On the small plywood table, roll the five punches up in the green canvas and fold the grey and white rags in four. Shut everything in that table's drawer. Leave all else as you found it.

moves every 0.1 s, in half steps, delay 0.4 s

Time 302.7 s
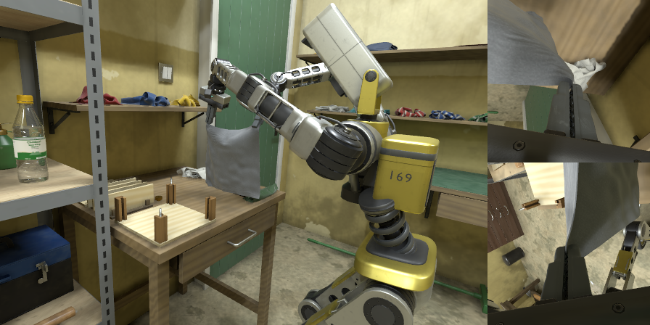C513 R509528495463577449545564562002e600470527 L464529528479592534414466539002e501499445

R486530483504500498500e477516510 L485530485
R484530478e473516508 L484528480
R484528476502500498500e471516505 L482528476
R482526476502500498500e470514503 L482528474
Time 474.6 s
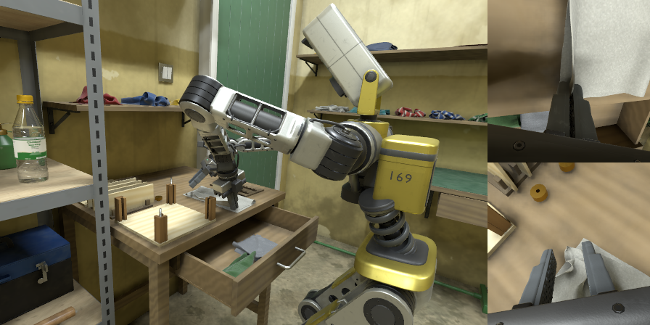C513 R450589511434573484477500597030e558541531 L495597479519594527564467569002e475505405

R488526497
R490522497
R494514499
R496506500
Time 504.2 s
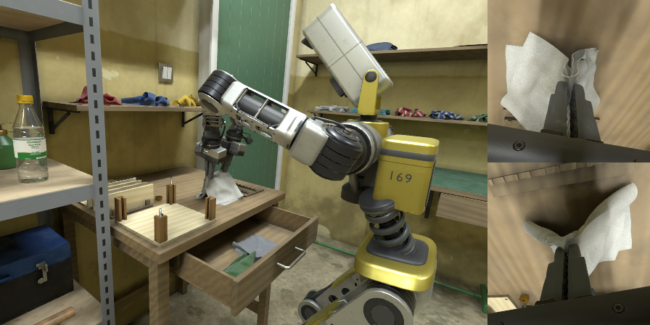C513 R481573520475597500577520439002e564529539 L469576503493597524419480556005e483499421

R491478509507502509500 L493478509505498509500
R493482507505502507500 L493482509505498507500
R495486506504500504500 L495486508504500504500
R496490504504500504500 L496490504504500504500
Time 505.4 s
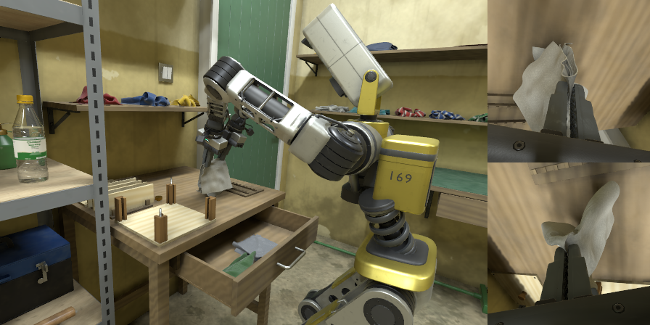C513 R478563524463592509572535440002e566525540 L465566506480592533421465551005e486493420

hold
hold
hold
R502506496500500502500 L502504496
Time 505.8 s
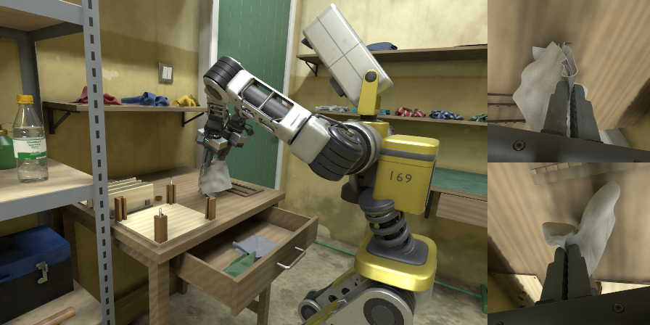C513 R478563524463592509572535440002e566525540 L465566506480592533421465551005e486493420

R505512492502500502500 L505510492502500502500
R507518489504500504500 L505518486504498504500
R508520483504502504500 L508522481503498506500
R516524477 L516522477
R525524472500500502500 L525522472
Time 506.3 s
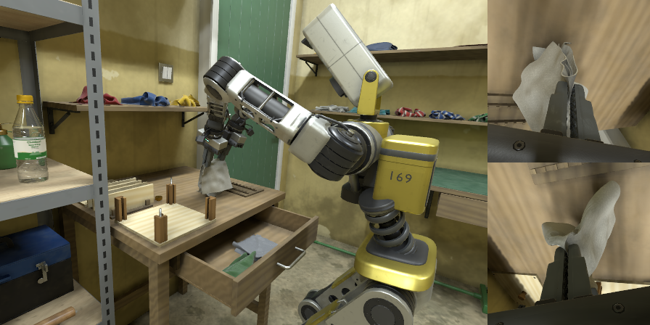C513 R478564523462592509572536440002e566526540 L466567506480592533421465551005e486492420

R533520471 L531520469
R535516471498500498500 L535518469498502498500
R530514475 L531514473
R524514478 L524512478498500498500
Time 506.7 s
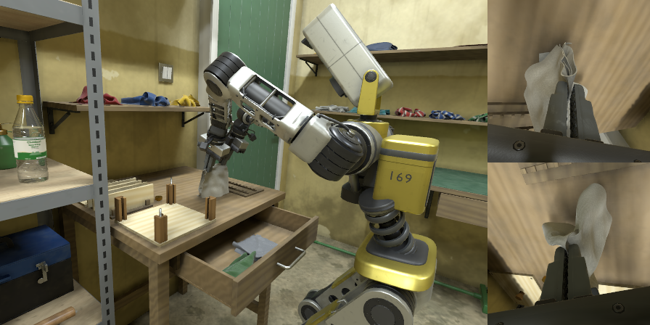C513 R481569519460591512570539440002e569529542 L468571502477591535422461549005e487490417

R520510484498498498500 L520510484498500498500
R515506489 L513506489
R507502493500500498500 L507504495
hold
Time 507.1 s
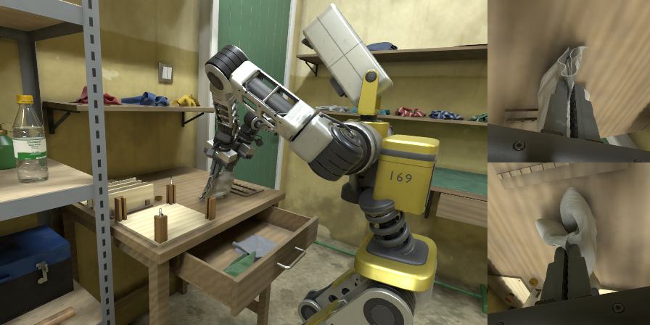C513 R487572513460591511571538440002e571531544 L475575495478591534422462550005e488487415

R500500500
hold
hold
R504504496498500498500 L504504496498500498500
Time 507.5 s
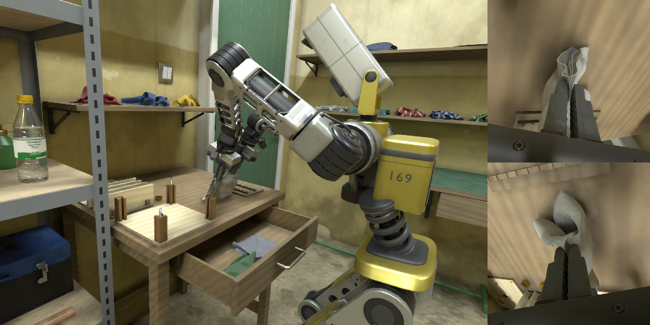C513 R490574511461592510571537440002e572531544 L478576494479592534422463550005e488486415

R509510493496500496500 L509508493496500496500
R513514489495498493500 L515514489495502493500
R517518488493498491500 L519518488493502491500
R524524484491498487500 L522524484491502487500
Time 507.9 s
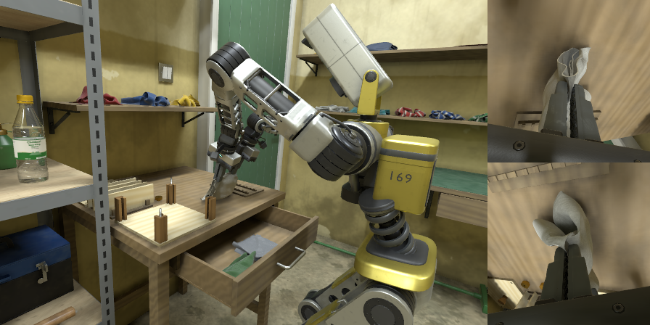C513 R490574511462592510571536440002e572531544 L478576494479592534422464551005e488486415

R528528480489496485500 L526528480489502485500
R530530479489496485500 L530530479489504485500
R532530477489498485500 L532530477489504485500
R534530475489498487500 L534530475489502487500
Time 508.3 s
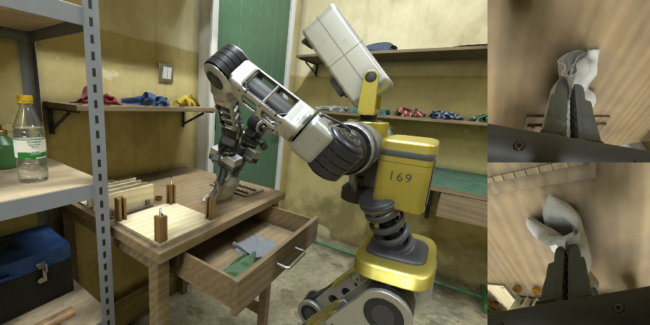C513 R494577509467594505574529439002e572533544 L481580491485594530420470553005e486489414

R536530475491498487500 L536530475491502487500
R538532475491498487500e508512503 L539530473491502487500
R539530473491498487500e508510503 L539530473491502487500
R534526475491498489500 L534528475491502489500
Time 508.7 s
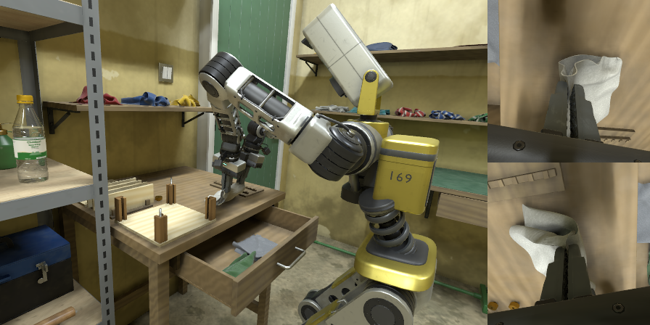C513 R500583504478597497578516439002e573537544 L488586486496597522419484556005e483493414

R528522480493498491500 L528522480493502491500
R521516486495498493500 L521516486495502493500
R515512489496498496500 L515512489
R509506495 L509506493
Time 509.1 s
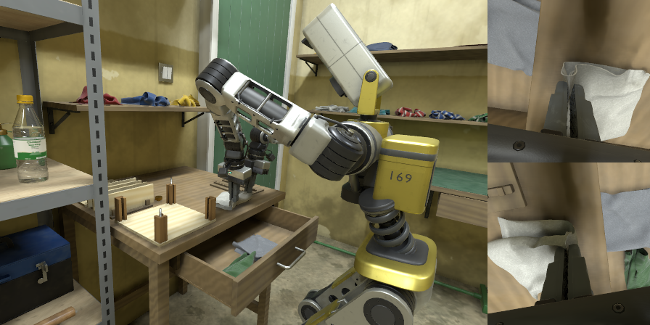C513 R508590498487599491580505440002e575540545 L496593481506599516419495558005e482496415

R502502498
hold
hold
hold
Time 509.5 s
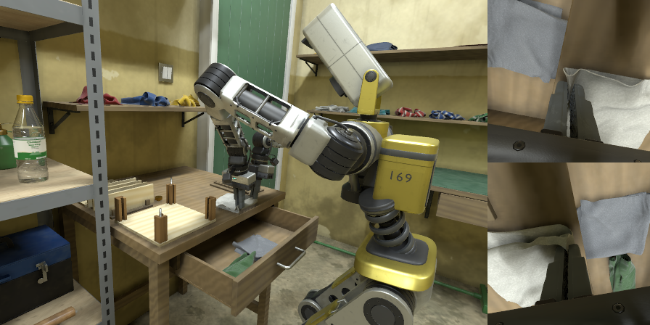C513 R513593495491599487581500441002e576541545 L500596478509599513419500559005e481497416

R504502496 L504502498500500498500
R511504493500500498500 L511502493
R517506490498500498500 L517504488
R523506486498500496500 L522504484502500498500
R530508481496500496500 L530506481
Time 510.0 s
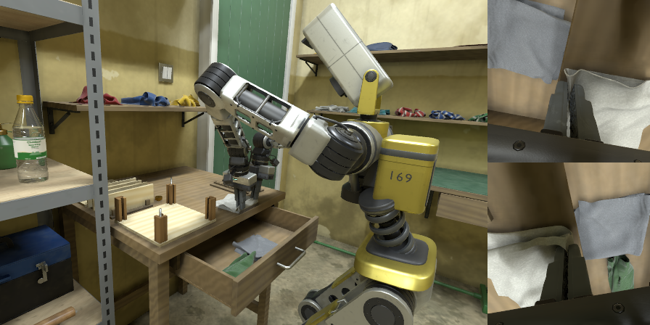C513 R513593495491599487581500441002e576541545 L501596478510599513419500559005e481497415

R534512479496498496500 L534506479502500498500e512482503
R537512487 L537506485504500496500e511486507
R537510495498500498500 L537506495505500494500e507494509
R538508505 L538506505505502492500
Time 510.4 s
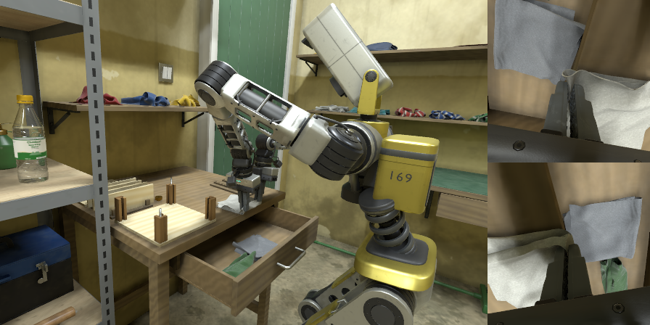C513 R518595492493599485580497441002e577543546 L505597474511598514419501559005e482496415

R539508516 L537504515507502493500
R536508521500500498500 L536504521507500493500
R534510525 L534506523503500492500
R532510527 L532506527503502494490e513508533
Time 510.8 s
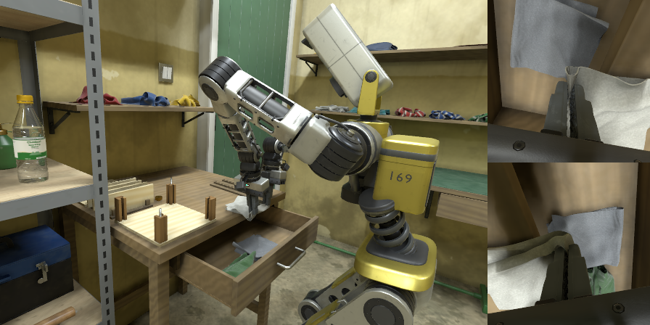C513 R526597491495599484581495441002e582544548 L513598473515597517420502560005e484494417

R529510529498500498500 L529506529503502494500e517502534
R528510527 L526506524e513506529
R522508522 L520506520502500496500e508508521
R516506518500498498500 L515504515
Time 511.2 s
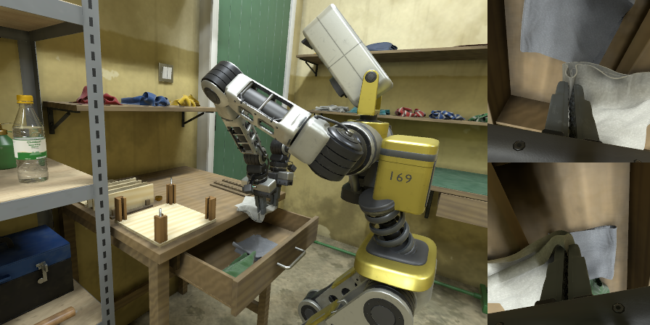C513 R533599496495599484581494441002e591544551 L521599478520596520420504560003e486496423

R513504511 L509502511500500498500
R507502507 L504500504
hold
hold
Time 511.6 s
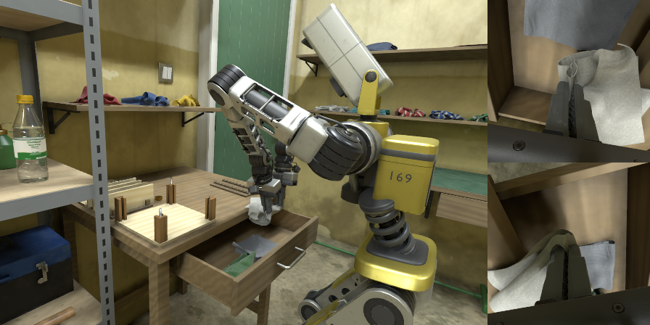C513 R538601500496598483581493442002e598544552 L526601483522595522421505561003e488497428

hold
hold
hold
hold
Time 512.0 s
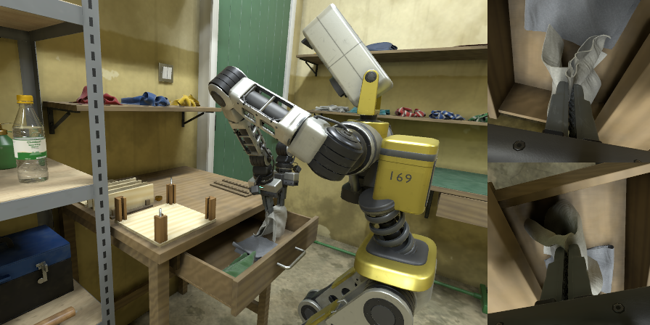C513 R539601501497598482581492442002e599544553 L527601484523595521421506561003e488497428

hold
L498500498
hold
hold
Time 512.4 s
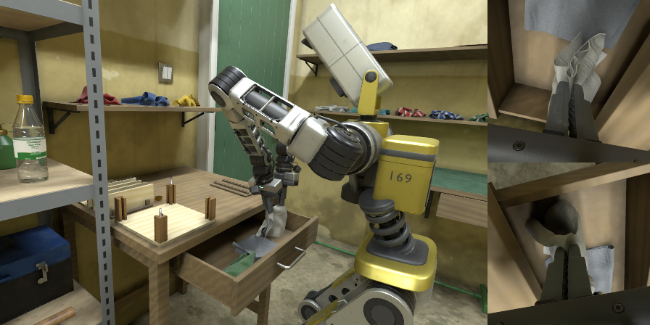C513 R539601501497598482581492442002e599544553 L527601484523595521421506561003e488497428

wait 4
L498500498
R504502498 L502502496500500498500
R509506495500500498500 L507506493498500498500
R515510491498500498500 L513512489498502498500
R519512488498500496500 L517516486498502496500e509500513
R525516486498500496500 L524518482497502494500e509502515
R528520482496498496500 L526520482497502494500e509506517
R528524484496500496500 L526526482497502494500e512506521
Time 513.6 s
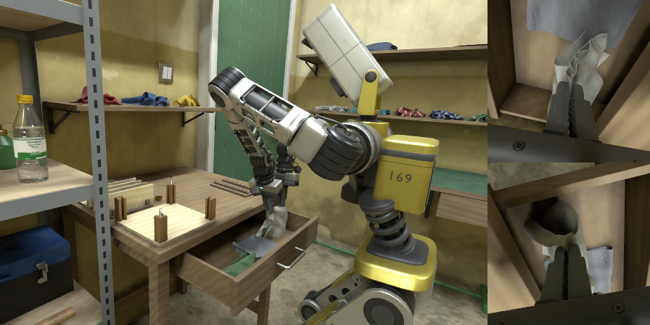C513 R540602500497598482581492442002e600545553 L528601483524595521421507561003e488498429

R525528486498500496500 L526528482499502494500
R525530488500500496500 L524530484498502496500
R523532488 L521530486498502496500
R519530490 L517528490
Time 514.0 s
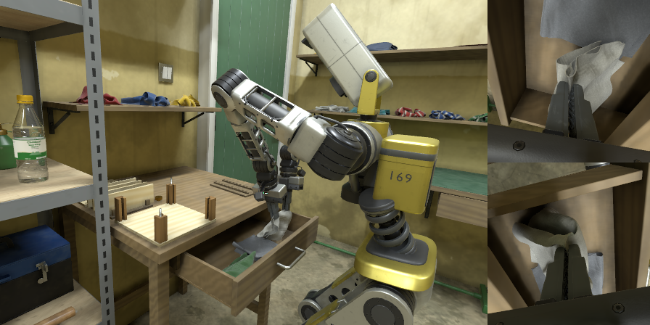C513 R545605497500598480581488443002e602547552 L533606480529594519422511562003e491499433

R517526491500498498500 L513524491500500498500
R512518495 L511516493
R508512497500500498500 L507512495
R504508498 L502506496
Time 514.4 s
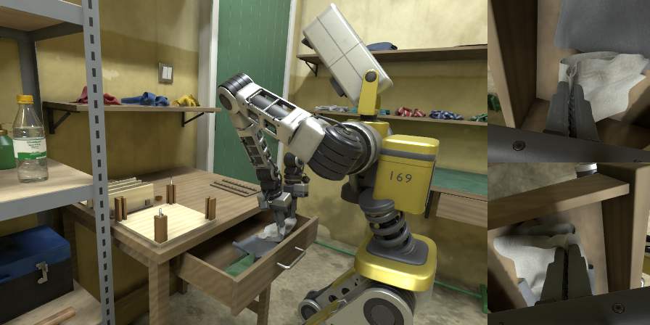C513 R550612494502598480581486442002e604550552 L538612477532593518424515563003e494501439

hold
R500500502
hold
hold
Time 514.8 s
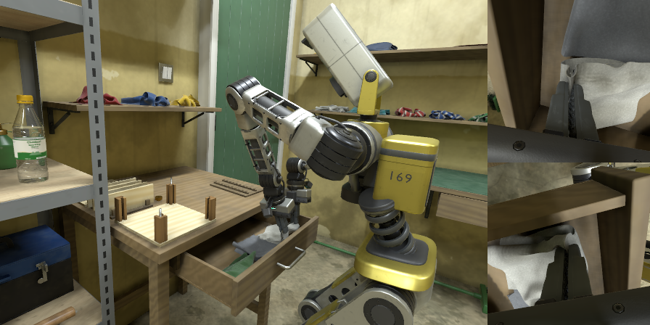C513 R553615493503598479581486443002e605552551 L540616476533593518424515563003e498501443

L498500500
hold
R502502500502500498500 L502502498498502498500
R504506500 L504504498
R506508501e500496502 L504506500
R508508501 L506508499
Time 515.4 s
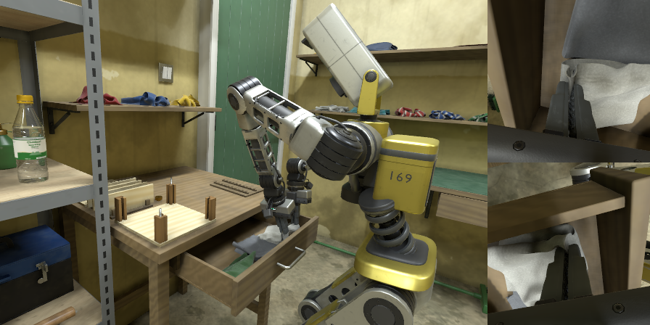C513 R553616493503598479581485443002e605552551 L540616476533593518423515563003e499501443

R508508501 L506508499
R508510499500500498500 L506506499
R508510501 L506506499498500498500
R508510501 L506506501
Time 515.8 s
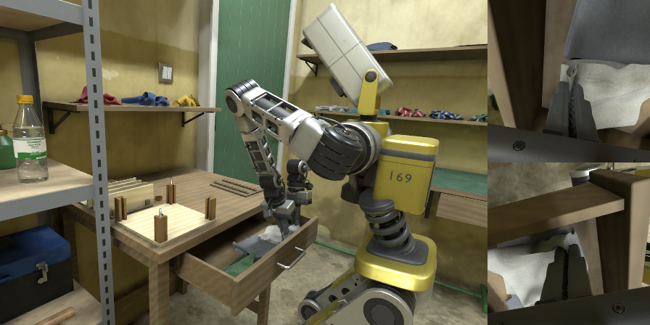C513 R554617493504598480581485443002e605551551 L542617476534593517424516563003e498502444

R508510501500500498500 L506508501
R508508501 L506506501498502500500
R508508501
R508510501500498498500
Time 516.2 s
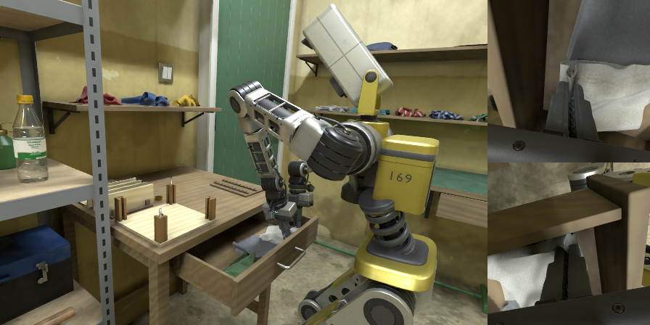C513 R555619493504598480580485443002e606552551 L543619476535592517424517563003e499504445

R510510501 L500500498
R510510503
R508508503
hold
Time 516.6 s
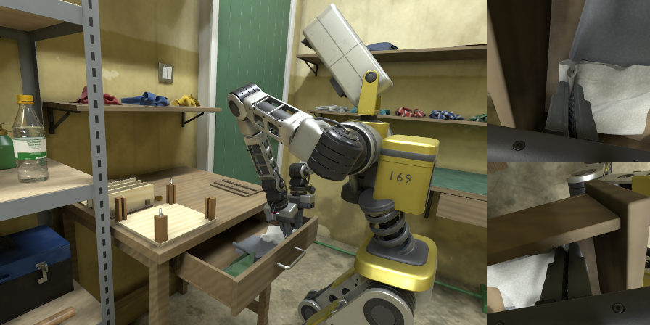C513 R557621493505598480580484443002e607553551 L544620476535592516425518564003e499505446

hold
hold
R504504502502500496500
L498502498500502500500
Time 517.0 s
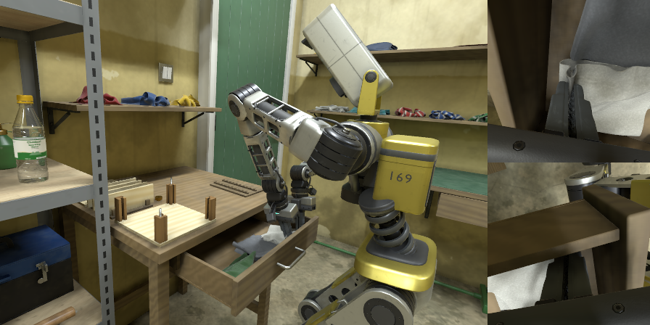C513 R558622493505598480581484443002e608553551 L544620476535592516425518564003e499505446

R506506503 L498504498502506502500
R508506503500500498500 L498506500502508502500
R508506503500500496500 L498506500502510502500
R508508501 L498506500504510502500
R508508501500500496500 L498506500504508502500
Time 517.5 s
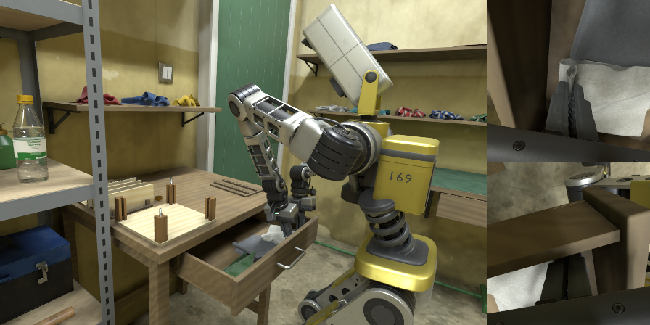C513 R558623493506598480581483443002e607554551 L545620476535592516426517564003e500505446

R508506503 L500506500502508502500
R508506503 L498506500502508502500
R506506503502500496500 L498504500
L498502498500502500500
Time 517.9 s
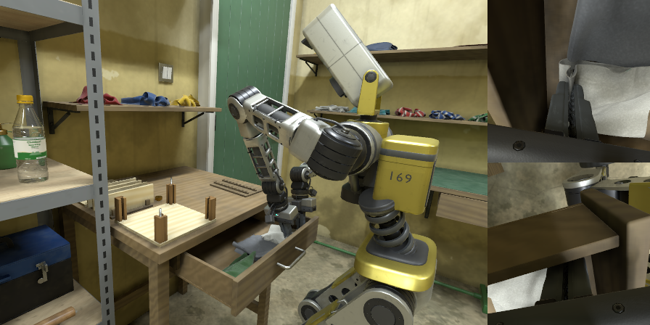C513 R559624492507598479580482443002e608554551 L545622477535592516430515570003e500507447

R504502502 L496500498500502500500
hold
hold
R500500500500500500500 L500500500500500500500
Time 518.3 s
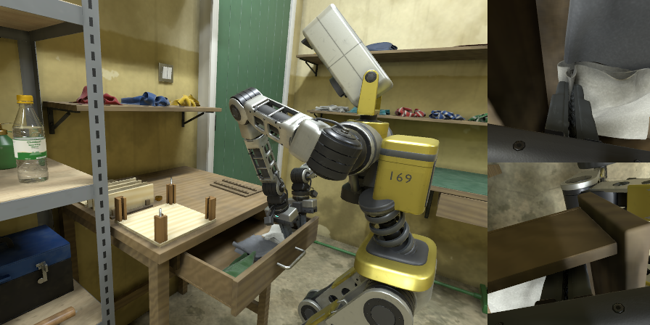C513 R560625492509597479580481443002e608554551 L545623477535592516433513573003e500508448

hold
hold
hold
R500500500500500500500 L500500500
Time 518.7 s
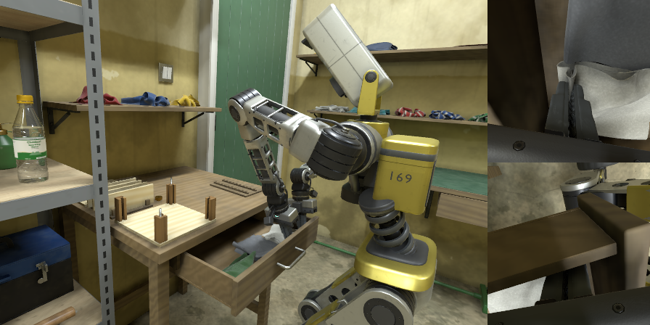C513 R560625492509597479580481443002e608554551 L545623477536592516433513573003e500508447

hold
hold
hold
hold
R500500500 L500500500
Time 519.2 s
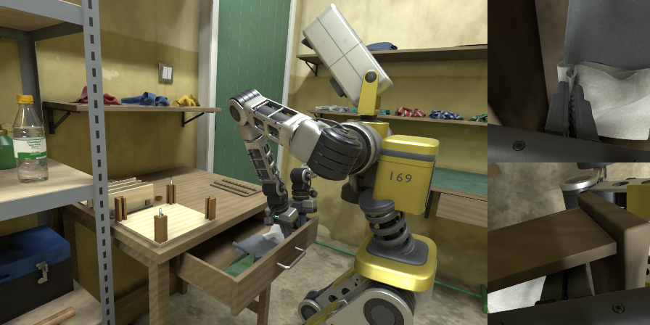C513 R560625492508597479580481443002e608554551 L545623477535592516433513573003e500508448

hold
hold
hold
R500500500500500500511 L500500500500500500510
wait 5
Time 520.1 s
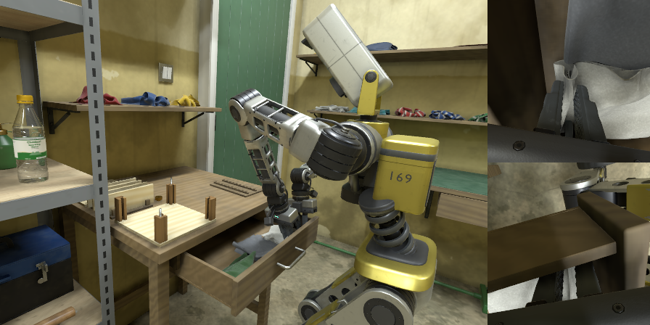C513 R560625492508597479580481443013e608554551 L545623477535592516433513573013e500508448

R502500502 L500498496500502500500
R504498504502500498500 L499494494500504500500
R502496502 L501494492500506500500
R500494500 L505494492502506500500
R500488500 L507492491502506500500
R500482502 L505486490502508502500
R498474504 L501476492502508502500
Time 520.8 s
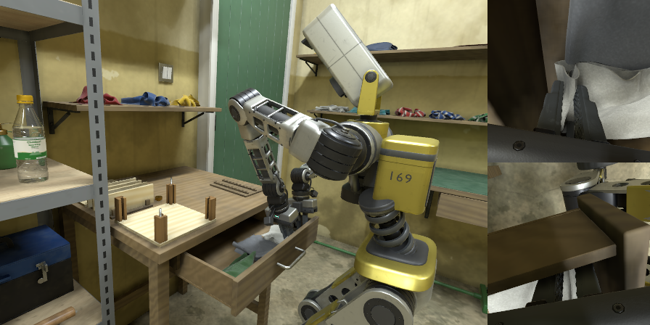C513 R561624493509598480580481443013e608554551 L545622476536592515435513575013e499508447

R497464506 L497468494504506502500e503468488
R495460506500498500500 L493466491504504502500e503462484
R495460506500496500500 L491466491504504502500e502464482
R497464506500492502500 L487468491504508502500e492468475
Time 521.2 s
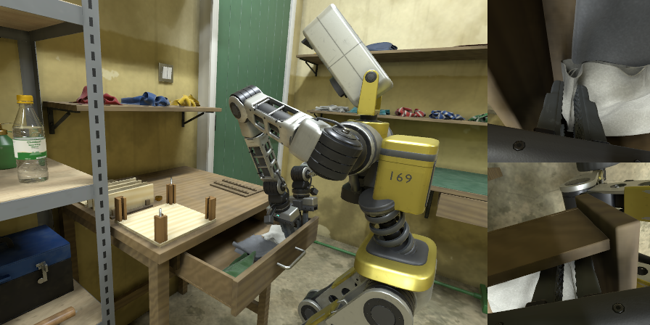C513 R560621493509598480580481443013e608553551 L546620474536592515439511578013e500504446

R500468504499488506500 L485468491504512504500e488472473
R498470504501488506500 L483468490505512507500e489476471
R497470506501488506500 L483470492505512507500e487476469
R499468506501486506500 L481470492505512507500e485478466
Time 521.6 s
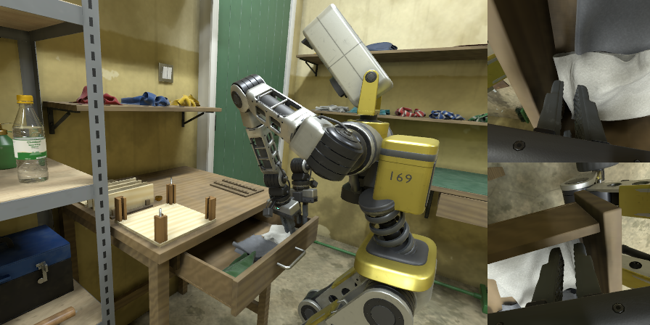C513 R560613494509598480581481444013e608549553 L545612473535592516441508581013e500496442

R499468506501486506500 L483468490506512505500e483478464
R498470504500486504500 L483470490506512505500
R498472504500488504500 L481470490503512506500
R499470506501488506500 L481470490503512506500
